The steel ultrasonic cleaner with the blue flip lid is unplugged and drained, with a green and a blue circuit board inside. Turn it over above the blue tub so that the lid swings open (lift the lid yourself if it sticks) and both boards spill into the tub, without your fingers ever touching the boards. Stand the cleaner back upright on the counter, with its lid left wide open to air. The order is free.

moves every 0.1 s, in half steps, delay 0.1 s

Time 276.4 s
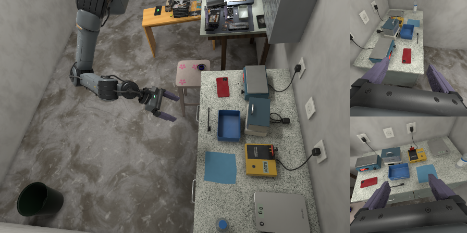C560 R466697367577563488487497401094e355679413 L521707512501557418401514508094e469640619

hold
R500504500 L500504500
R500514500e500514500 L500514500e500514500
R500528500e501530498 L500528500e500528500
R500538500e500540500 L500540500e500540500
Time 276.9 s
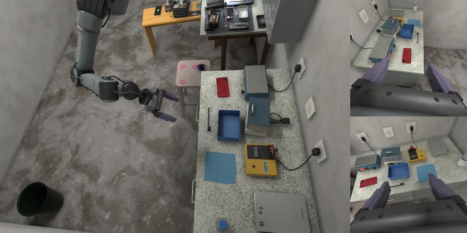C560 R466699367577563488487497401094e355680413 L521710512501557418401514508094e469641619

R500546500e499542504 L500546500e498544499
R500552500e500542507 L500550500e500544497
R500544500e500540503 L500542500e500540500
R500536500e501538498 L500538500e500538500
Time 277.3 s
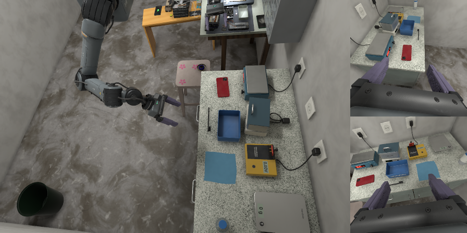C560 R466711367577563488486498401094e355691414 L521721512501557418401514508094e469653618

R500536500e498538499 L500538500e500538500
R500540500e500540500 L500540500e500540500
R500540500e500540500 L500538500e500540500
R500538500e500540500 L500538500e500538500
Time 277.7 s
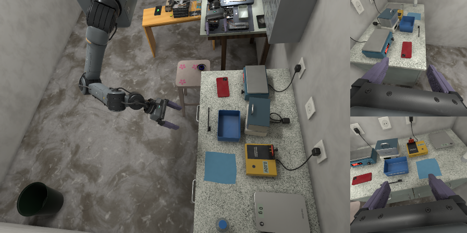C560 R466719367577563488487497401094e355700414 L521730512501557418401514508094e469661618

R500538500e500540500 L500538500e500538500
R500538500e500540497 L500538500e500540500
R500540500e498540499 L500540500e500542500
R500538500e500540497 L500538500e499540502
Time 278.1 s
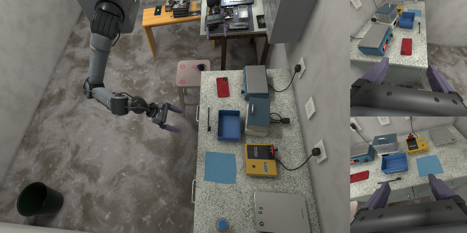C560 R466727367577563488487497401094e355707414 L521737512501557418401514508094e469668618

R500530500e500538493 L500528500e499536504
R500514500e500522493 L500514500
hold
hold
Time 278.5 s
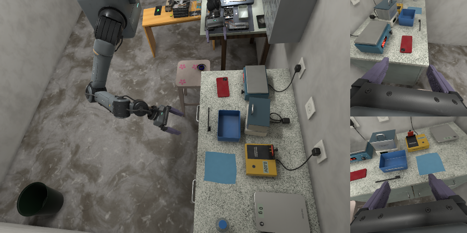C560 R466731367577563488487497401094e355714412 L521742512501557418401514508094e469675619

hold
hold
hold
B501497496
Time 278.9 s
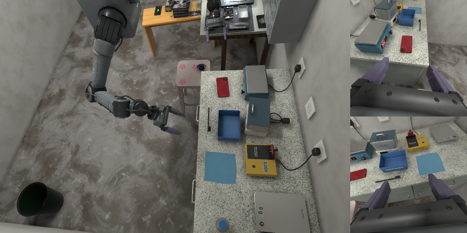C560 R466732367577563488487497401094e355714413 L521742512501557418401514508094e469675619

B503488485
B506476471
B508464457
B510455446
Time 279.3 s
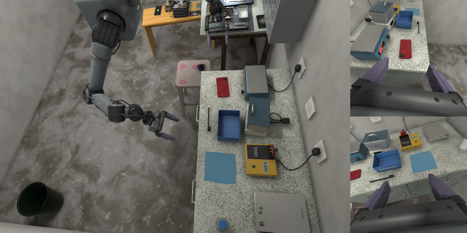C560 R456732352576563482478497402094e349714407 L523742493495557418402514516094e479675603

B511447437
B510442431
B511440428
B512441429
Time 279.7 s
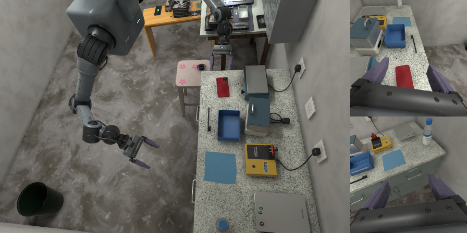C560 R429732321571563469462497408094e336714396 L520742448480557420407514533094e494675570

B512444432
B510449439
B509457448
B507467459
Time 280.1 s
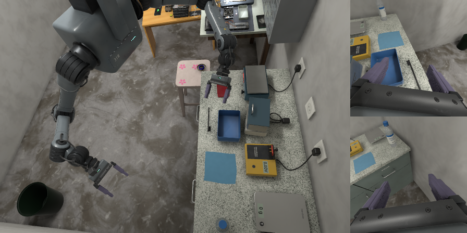C560 R389731291563563454443497418094e312714383 L505742394463557426416514553094e508675514

B505478472
B503489486
hold
hold
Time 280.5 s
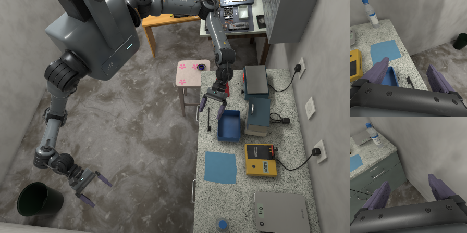C560 R379732285560563451438497421094e307714381 L500742382460557429419514557094e509675501

hold
hold
hold
hold
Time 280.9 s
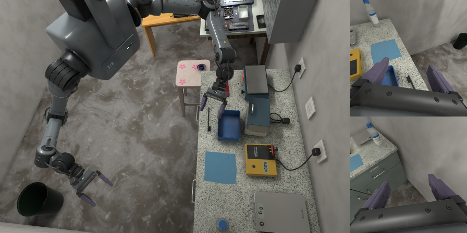C560 R379732285560563451438497421094e307714381 L501742383460557429419514557094e509675502

hold
L503500500500496500487
L507498500502492501500
L512498501503488502500
L517498500503482502500
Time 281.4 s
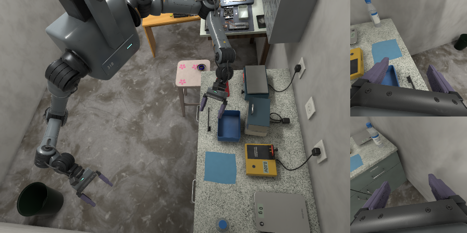C560 R379732285560563451438497421094e307714381 L501742383462557428417513555094e509675502

L523496499502474504500
L527496500504468505500
L530496502507466505500
L532494503507464505500
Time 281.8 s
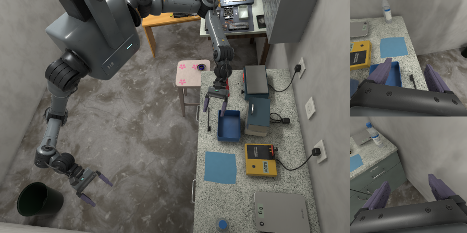C560 R379732285560563451438497421094e307714381 L507741383476559423407509536081e508676507

L532494503505464506500
L530496502505464506500
L530496502507464505500
L532496503505466503500
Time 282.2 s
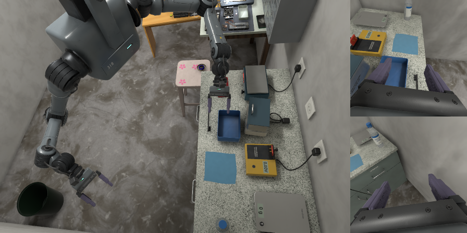C560 R379732285560563451438497421094e307714381 L513740383492561422401504513081e507677510

L534496504505466503500
L531496505505464506500
L529496504505464506500
L531496505507464505500
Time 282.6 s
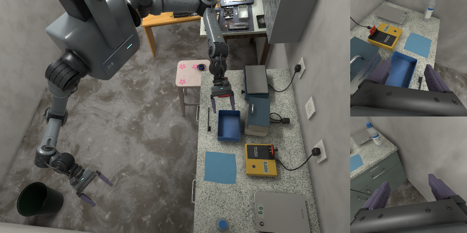C560 R379732285560563451438497421094e307714381 L521739385513565425402499483081e506677510

L531496505507466505500
L531496505507466505500
L530496506507464505500
L530494506507464505500
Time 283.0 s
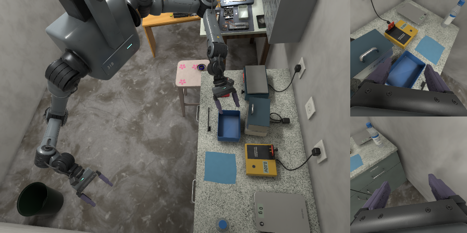C560 R379732285560563451438497421094e307714381 L528739386529569434410497457081e507678507

L530496506507464505500
L530496506504464505500
L530494506504466505500
L529496508507466505500
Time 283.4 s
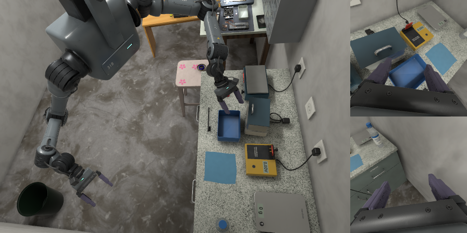C560 R379732285560563451438497421094e307714381 L534738387542573446425496434081e508679501

L529496508508464506500
L529496508508464506500
L529496508507464505500
L526496509507464505500e504498446
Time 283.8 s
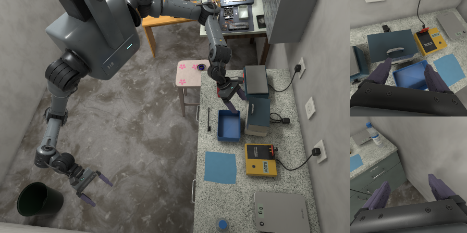C560 R379732285560563451438497421094e307714381 L541737389552577463445497416081e509680490

L526496509507466505500
L524496507507468505500
L520498507505472506500
L515498506505476503500
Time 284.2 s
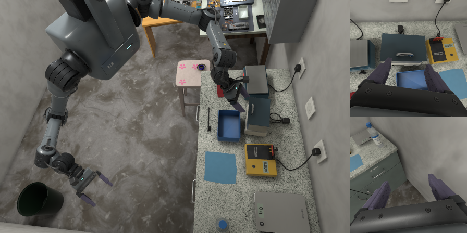C560 R379732285560563451438497421094e307714381 L546736391556580478465498406081e509680481

L512498504503484502500
L506498502502490501500
L503500502
hold
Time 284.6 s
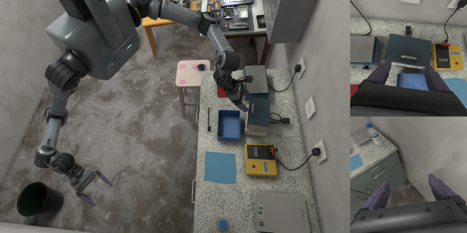C560 R379732285560563451438497421094e307714381 L548735392556582487478500402081e508679474

hold
hold
L505510496
L512524494
